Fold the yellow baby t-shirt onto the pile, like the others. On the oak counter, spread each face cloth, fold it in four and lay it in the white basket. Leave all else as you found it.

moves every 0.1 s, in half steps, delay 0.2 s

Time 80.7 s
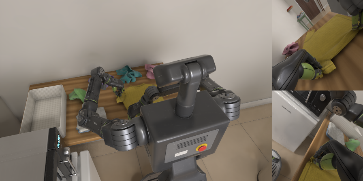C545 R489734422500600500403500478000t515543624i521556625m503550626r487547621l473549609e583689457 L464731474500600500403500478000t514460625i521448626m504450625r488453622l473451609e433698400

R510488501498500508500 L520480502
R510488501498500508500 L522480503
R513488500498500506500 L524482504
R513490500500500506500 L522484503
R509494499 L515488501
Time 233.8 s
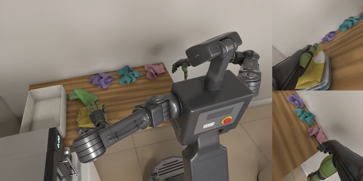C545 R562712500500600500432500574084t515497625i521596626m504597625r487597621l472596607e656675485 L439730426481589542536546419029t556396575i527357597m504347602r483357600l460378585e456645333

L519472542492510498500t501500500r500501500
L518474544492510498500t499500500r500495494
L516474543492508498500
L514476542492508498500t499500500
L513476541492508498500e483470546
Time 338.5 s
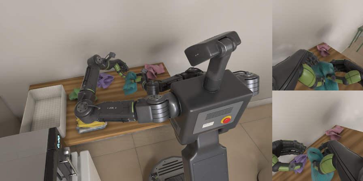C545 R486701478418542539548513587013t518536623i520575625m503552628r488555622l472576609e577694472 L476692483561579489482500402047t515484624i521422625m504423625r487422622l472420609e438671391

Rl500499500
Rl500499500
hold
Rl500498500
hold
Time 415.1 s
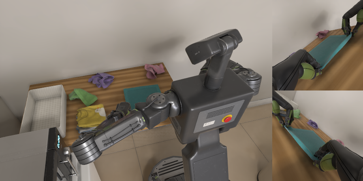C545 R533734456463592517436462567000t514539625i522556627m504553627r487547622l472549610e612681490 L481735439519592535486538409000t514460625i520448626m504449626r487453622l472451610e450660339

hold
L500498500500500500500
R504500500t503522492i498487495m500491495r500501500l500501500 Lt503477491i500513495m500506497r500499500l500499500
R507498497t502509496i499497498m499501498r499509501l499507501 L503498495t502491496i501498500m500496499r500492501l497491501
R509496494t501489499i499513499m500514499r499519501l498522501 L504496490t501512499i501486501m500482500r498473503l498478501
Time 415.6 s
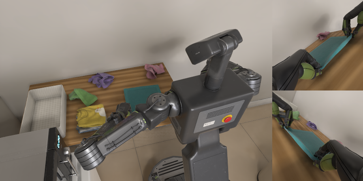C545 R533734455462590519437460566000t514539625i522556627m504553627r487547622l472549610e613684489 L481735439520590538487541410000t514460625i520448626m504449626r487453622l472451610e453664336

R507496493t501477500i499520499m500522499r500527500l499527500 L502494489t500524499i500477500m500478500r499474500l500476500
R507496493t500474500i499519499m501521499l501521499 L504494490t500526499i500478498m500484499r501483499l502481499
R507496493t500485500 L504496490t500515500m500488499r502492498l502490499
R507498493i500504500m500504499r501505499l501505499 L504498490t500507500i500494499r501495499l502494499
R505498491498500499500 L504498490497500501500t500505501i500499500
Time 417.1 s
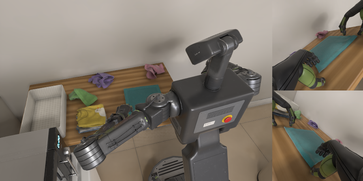C545 R537732450465592516435464568047t515516624i521578626m504578625r488578621l472581609e612686489 L482733432520592533486535407049t515486625i521422626m504422625r488422622l473420609e455657333

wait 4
R502500501
hold
hold
R501478503496500495500e493478507 L497478501494498501500
R500460507493502493500e494464513 L495458504490498501500
R500458512493502493500 L499458509490498501500
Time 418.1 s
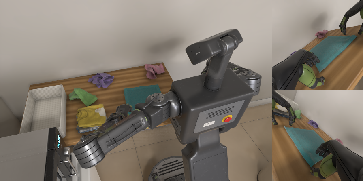C545 R537732449466593515435465568047t515516624i521578626m504578625r488578621l472581609e613686489 L482733432519593532486535407047t515484624i521422626m504422625r488422622l473420609e454655333

R501466514493502493500 L501466514489498503500
R497474517494504494500 L498474518490498501500
R493482519496506495500 L497482520493496500500
R492488521496506495500 L497484524494494501500e487472541
R490488524495506497500 L498486527494494501500
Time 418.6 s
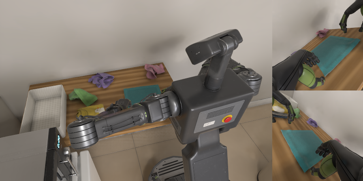C545 R537723452472595509435474571047t515516624i521577626m504578625r488578621l472581609e613678491 L480724434517596524488526404047t515484624i521422626m504422625r488422622l473420609e450638343

R487488529495506497500 L498488534494494501500
R483490532495506497500e500480504 L499490539494494501500
R481492535495506497500 L500492542494494501500
R479494539495506497500 L500492547494494501500
R477496542496508495500 L502492550494494501500
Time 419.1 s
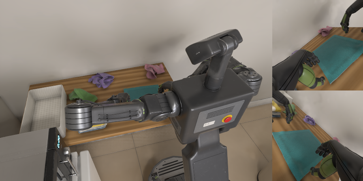C545 R533720460477597506438481576047t515516624i521577626m504578625r488578621l472581609e614673493 L479721443516597518494519402047t515484624i521422626m504422625r488422622l473420609e446632356

R478496540496506495500 L502494550494494501500
R485496524 L502496532497496501500
R498496508500502500500
hold
hold
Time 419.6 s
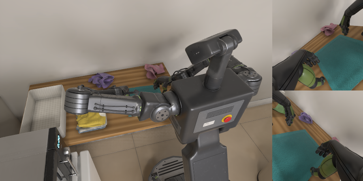C545 R526720470481598502441486580047t515516624i521577626m504578625r488578621l472581609e614671493 L478720455515598513499513401047t515484624i521422626m504422625r488422622l473420609e443630370

hold
hold
hold
L504498500
L503498499
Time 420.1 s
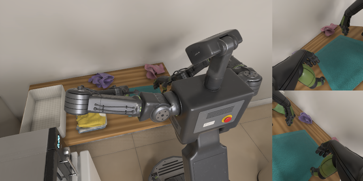C545 R526719470480598503442486580047t515516624i521577626m504578625r488578621l472581609e614671493 L478720454514598514499514401047t515484624i521422626m504422625r488422622l473420609e443631370

hold
hold
hold
R505502503497510501500e496500500 L507504511497496501500
R507506507496522500500 L510510525496490500500
R509510508494526499500 L511514528494488499500
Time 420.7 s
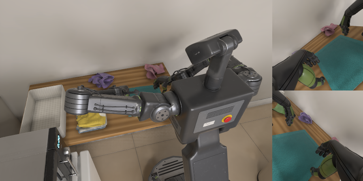C545 R526719470480598503442486580047t515516624i521577626m504578625r488578621l472581609e614671493 L478720455514598514499514401047t515484624i521422626m504422625r488422622l473420609e443631370

R509514508494526499500 L509516527494490499500
R509516508494526499500 L510516522494490499500
R507516507494526499500 L507516519494490499500
R504518505496526500500e478514494 L504516517494490499500
R502520508497524498500 L503518514497490498500
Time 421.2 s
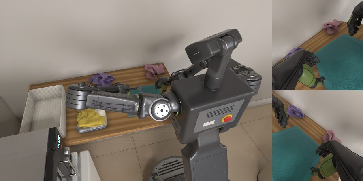C545 R528723473482598501462492592047t515516624i521577626m504578625r488578621l472581609e611675492 L480725462515599509509508401047t515484624i521422626m504422625r488422622l473420609e440636381

R502522508497520498500 L503520511498492499500
R501524506496516500500 L501522510498496499500
R500528507 L500524507
R500530507 L501524506
R502518504 L502514501
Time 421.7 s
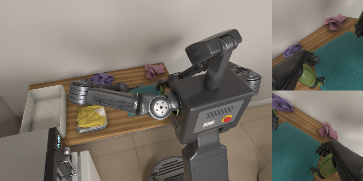C545 R528729475483599500482497598047t515516624i521577626m504578625r488578621l472581609e607680490 L480731465516599506517503401047t515484624i521422626m504422625r488422622l473420609e439639389

hold
L504498498
R501498498 L504498498
hold
R503504499 L501502498
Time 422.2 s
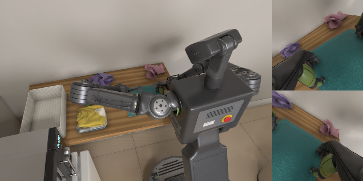C545 R528734476483599500483497598047t515516624i521577626m504578625r488578621l472581609e607682489 L480734466515599506516503401047t515484624i521422626m504422625r488422622l473420609e439642391

R503506499 L503506499
R503508499 L503506499
R503508499 L503506499
hold
L502502497
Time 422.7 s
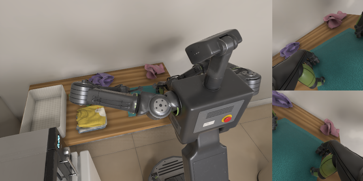C545 R528735476483599500483497598047t515516624i521577626m504578625r488578621l472581609e607683489 L480736466515599506516503401047t515484624i521422626m504422625r488422622l473420609e439643392

Rm500500501 Lm500500501
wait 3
R503504499 Lt500500501
Rt499500501
hold
Lt501500500
Rt499500500
Rt499506500i500495500m500495500r500495500l501495500 Lt500494500i500505500m500505500r500505500l500505500
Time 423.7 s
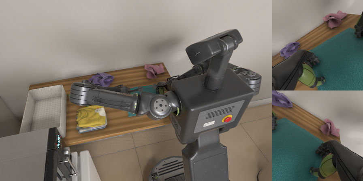C545 R528735476483599500483497598047t515516625i521577626m504577625r488578621l472581609e607683489 L480736466515599506516504401046t515484625i521422626m504422625r488422622l473420609e439643392

Lt500495500
Rt500506500i500494500m500495500r500495500l500495500 Lt500495500i500505500m500505500r500505500l500505500
Rt500507499i500494500m500495500r500495500l500495500 Lt500494499i500505500m500505500r500505500l500505500
R503506499i500494500m500495500r500495500l500495500 Li500506500m500505500r500505500l500505500
Rt500506500i500494500m500495500r500495500l500495500 Lt500495500i500506500m500505500r500505500l500505500
Ri500494500m500495500r500495500l500495500 Lt500496500i500506500m500505500r500505500l500505500
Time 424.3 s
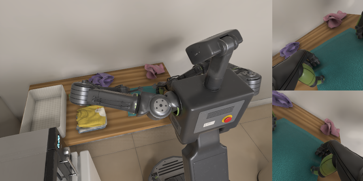C545 R528735476483599500483497598038t515519625i521571626m504573625r488573621l472575609e607683489 L480736466515599506516504401038t515480625i521428626m504427625r488427622l473425609e439643392

Rt500505500i500494500m500495500r500495500l500495500 Lt500496500i500506500m500504500r500505500l500505500
Rt500506500i500494500m500495500r500495500l500495500 Lt500495500i500506500m500504501r500505500l500505500
Rt499507499i500494499m500495500r500495500l500495500 Lt499495500i500506500m500504501r500505500l500505500
Rt499507499i500494499m500495500r500495500l500495500 L503502499t499495500i500506500m500504500r500506500l500505500
Rt499506500i500494500m500496501r500495500l500495500 Lt499495500i500506500m500505500r500506500l500505500
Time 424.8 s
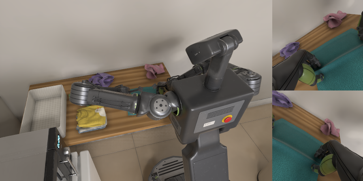C545 R528735476483599500483497598022t516526625i521561626m504565625r488564621l472566609e607683489 L480736466515599506516504401022t516474625i521438626m504435625r488436622l472434609e439643392

R504504498t500505500m500496500r500495500l500495500 Lt500494500i500506500m500505500r500506500l500505500
Rt500505500i500495500m500495500r500495500l500495500 Lt500494499i500507499m500504500r500506500l500505500
Rt500507499i500494499m500494499r500495500l500495500 Lt500494500i500507499m500504501r500506500l500505500
Rt500506500i500494499m500499500r500495500l500495500 Lt500493499i500506498m500504500r500506499l500505500
Rt500505498i500498499m500499499r500494500l501495500 Lt500498500m500505500r500507499l500505500
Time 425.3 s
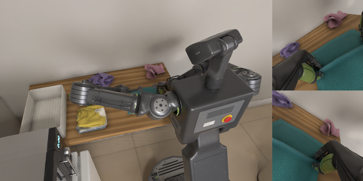C545 R528735476483599501483496598010t515531625i521554626m504560626r488556622l472558609e607683489 L480736467515599506516504401008t515467625i521447626m504442625r488444622l472443609e439643392

Rt500513496i499494498m500496499r500495500l501495500 Lt500493498i499503499m500502499l500505500
Rt501521493i499490496m500493498r500496500 Lt501485495i499507497m500504498
Rt501525491i499489495m500492497 Lt502477492i498511496m500505497
Lt501476492i499513495m500506498
hold
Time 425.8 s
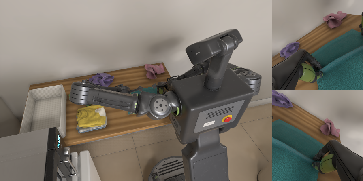C545 R528735476483599501483496598006t516533625i521550625m504558625r488549622l473551609e607683489 L480736467515599506516504401006t515467625i521449626m504444626r487452622l472450609e439643392

Lt501477491
Lt501476491i496514494m501506498
hold
hold
Li500516494
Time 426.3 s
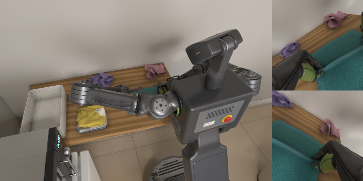C545 R528736476483599500483497598002t516535625i521551626m504554624r488548622l473550609e607683489 L480736466515599506516504401002t517464625i524449626m504446625r487453621l472451609e439643392

hold
hold
L502504497
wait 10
R503490499 L502490497
R503474499e497482505 L502476497500498500500
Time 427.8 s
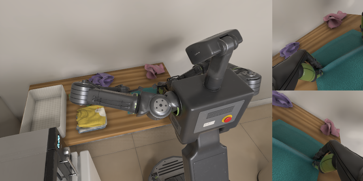C545 R528736476483599500483497598002t516535624i521551626m504554624r488548622l473550609e607683489 L480736467515599506516504401001t516464625i523449626m504446625r487453621l472451609e439643392

R502464501500498500500 L501466498500496500500
R502462501500496500500 L500464500
R503462502 L502466501499498502500
R501464503500498500500 L503466502e507468500
R500466504500498500500 L501466503500498500500e508468498
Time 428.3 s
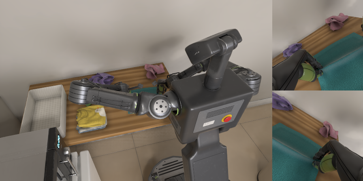C545 R528730476484599500481497598002t516536624i521551626m504554624r488548622l473550609e607679490 L480731467515599506518503402001t516464625i523449626m504447625r487453621l472451609e439639390

R500466504500498500500 L499466502e509470496
R499466506502498501500 L501468503500498500500e509472496
R498466508502496501500 L500468504502498501500e510474499
R497466512 L498468508502498501500e510472499
R496466514500498500500 L496466510500496500500
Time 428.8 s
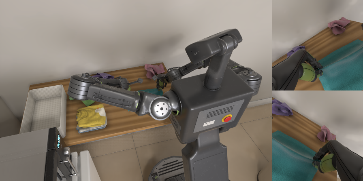C545 R527720478484599500479496598002t516536624i521551626m504554624r488547622l473550609e607674491 L479721468515599507520503402001t516464625i523449626m504447625r487453621l472451609e442631389

R494468517500498500500 L495468511
R491470518 L494468513502498501500
R490470520502498501500 L492468514502498501500
R490472520502496501500 L492470514
R491476523502496501500e501478503 L492474516502498501500
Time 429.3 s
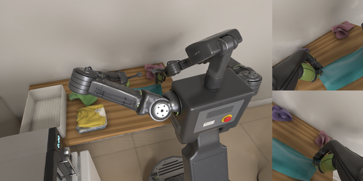C545 R525712482483599500477496597002t516536624i521551626m504554624r488547622l473550609e608669492 L478713471515599508523504403001t516464625i523449626m504447625r487453621l472451609e445623389

R493478524 L494476517502496501500
R494480522502498501500 L494478517
R491480523502498501500 L494480517502498501500
R490484524503496499500 L491482518502496501500
R490486524 L489482522502496501500
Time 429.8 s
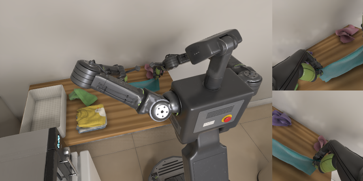C545 R522705489483599501474495596002t516536624i521551626m504554624r488547622l473550609e608665493 L475707476514599509525505403001t516464625i523449626m504447625r487453621l472451609e449616391

R492486525502498501500t501522492 L491484523
R490486527502498501500 L493486524502498501500
R490486531502496501500 L490486527502496501500
R488488530503496502500l500499500 L489488529503496499500
R488490530 L489490529e497508517
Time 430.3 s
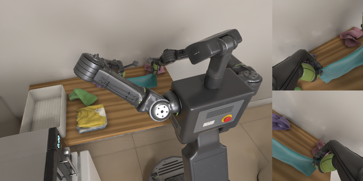C545 R518702496483599502472493596002t516536625i521552626m504554624r488547622l473550609e608663493 L471703482513599511527507404001t516464625i523449626m504447625r487453621l472451609e452612395

R488492528502498501500 L489492526503498502500e495510516
R494496517 L493494515e500504512
L501496503e500502507
Le501502503
hold
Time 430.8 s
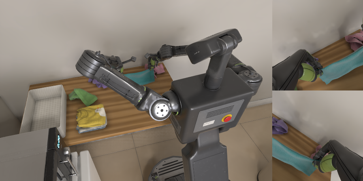C545 R514700504482598503469492595002t516536625i521552626m504554624r488547622l473549609e607662493 L468701489513598513530509405001t516464625i523448626m504447625r487453621l472451609e453612399

hold
hold
hold
hold
hold
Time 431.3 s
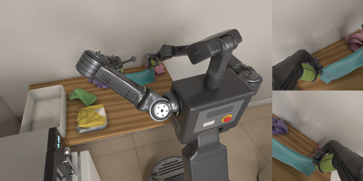C545 R515700504482598503470491595002t516536625i521552626m504554624r488547622l473549609e607662493 L468701489512598513530509405001t516464625i523448626m504447625r487453621l472451609e453612399

hold
hold
hold
hold
hold
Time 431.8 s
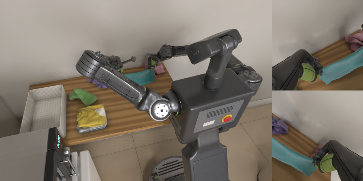C545 R515700504482598503470491595002t516536625i521552626m504554624r488547622l473549609e607662493 L468701489512598513530509405001t516464625i523448626m504447625r487453621l472451609e453612399

hold
hold
hold
hold
hold
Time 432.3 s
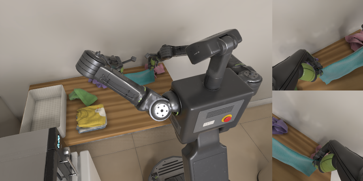C545 R515700504482598503470491595002t516536625i521552626m504554624r488547622l473549609e607662493 L468701489512598513530509405001t516464625i523448626m504447625r487453621l472451609e453612399

hold
hold
hold
hold
hold
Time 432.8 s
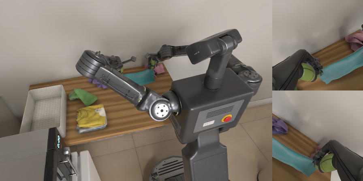C545 R515700504482598503470491595002t516536625i521552626m504554624r488547622l473549609e607662493 L468701489512598513530509405001t516464625i523448626m504447625r487453621l472451609e453612399

hold
R500512504 L501512506
R498526511502500501500 L500524512
R498530511 L498528511503500499500
R501526506503500502500e498506499 L500526504504500500500
R503520495e498506499 L503522495
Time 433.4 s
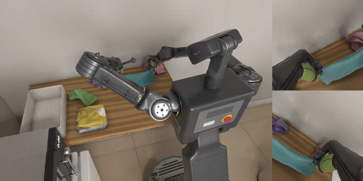C545 R514704506482598504470491595002t516536625i521552626m504554624r488547622l473549609e607664493 L468704491512598513530509405001t516464625i523448626m504447625r487453621l472451609e452615401

R507516485506500501500 L507518485505500503500
R512516477508500502500 L512514477508500502500
R513514471508500502500 L512514470508500502500
R513516468506500501500m501496499 L513514468506500501500
R512516470506500501500 L512514470506500501500
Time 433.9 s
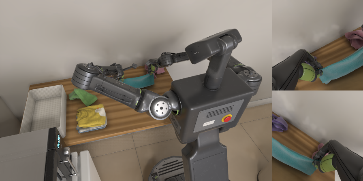C545 R515709504481598508470486594002t516536625i521552626m504554624r488547622l473549609e608667493 L468710489511598517530513405001t516464625i523448626m504447625r487453621l472451609e445626398

R511516471 L511516471506500501500
R511516474503500502500 L511518474506500501500
R510518473505500503500i499486494 L510516476506500501500
R510518476506500501500 L511516474505500503500
R510518476506500501500e495510497 L511518474503500502500
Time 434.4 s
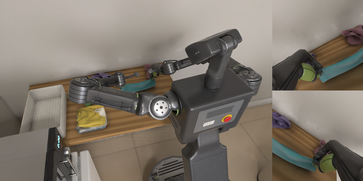C545 R517715496479597513470480593002t516536625i521552626m505554624r488547622l473549609e608671492 L471716481509597524530520407001t516464625i523448626m504447625r487453621l472451609e440637389

R510518473506500501500e497510498 L510518476504500500500
R508518475505500503500e495512497 L508518475506500501500e496520483
R508518475503500502500 L510518473506500501500e498518485
R511518474504500500500 L511518474506500501500e498520487
R511518474506500501500 L511518474506500501500e498518487
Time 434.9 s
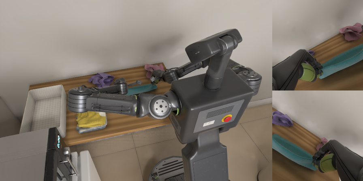C545 R519721489477596519471475592002t517537625i523552626m505555625r488547622l473549609e607675491 L473721474508596528529525408001t516463625i523448626m504446625r487453621l472451609e438644384

R511518474508500502500 L508516475506500501500e500516488
R511516474508500502500 L508516475505500503500e499512490
R510516473506500501500 L511518474507500504500e498514492
R508518475506498501500 L511518474508500502500e499512494
R511518474508500502500 L510516473508500502500e500510496
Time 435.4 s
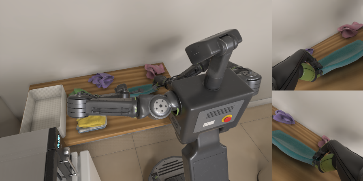C545 R521725483476594524471469591002t517537625i523552626m505555625r488547622l473549609e605679490 L475726469506594533529530409001t516463625i523448626m504446625r487453621l472451609e438648380

R511516474508500502500 L510516473508500502500e500506500
R510516473507500504500 L511518474508500502500e497508501
R510516473508500502500 L511516474508502502500e501510506
R512518472508500502500 L511516474506500501500e499506506
R511516474508500502500 L510514476506500501500e500506512
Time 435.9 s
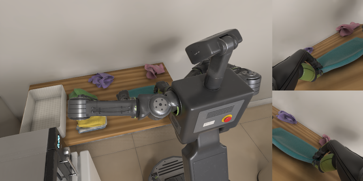C545 R524731476473591531472462588002t517537625i523552626m505555625r488547622l473549609e603684488 L477732461503591541528538412001t516463625i523448626m504446625r487453621l472451609e437651379

R508508484 L508508484e500500512
Rt500521492 L504502493502500501500
hold
hold
R502496497497500501500i497486495l500501500 L502496497498500499500t501477491i497515494
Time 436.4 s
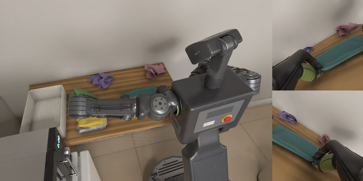C545 R525734472472590535472458586002t517537625i523552626m505555625r488547622l473549609e600687485 L478735457503590544527542414001t516463625i523448626m504446625r487453621l472451609e437652381

R503494495494500499500t499510496i498496498m500503499r499508501l498508502 L503494495494500499500t500488495i498505498m500497499r499491502l498492502
R504494493492500498500t498490500i499517502m499517501r499520502l497520502 L504494493494500499500t499510500i500485501m500487500r499479502l497480502
R504494493494500499500t498476500i499525500m500522501r499531501l500532500 L504494493494500499500t499525500i499474500m500477500r500472501l501468500
R504496493495500497500t499472500i499525499m500517500r500527499 L504494493494500499500t500528500i499472499m500480500r500474499
R503494495494500499500t499482500i499517498m500513500r501516498 L504494493494500499500t500518499i498481498m500484500r501485498l502486498
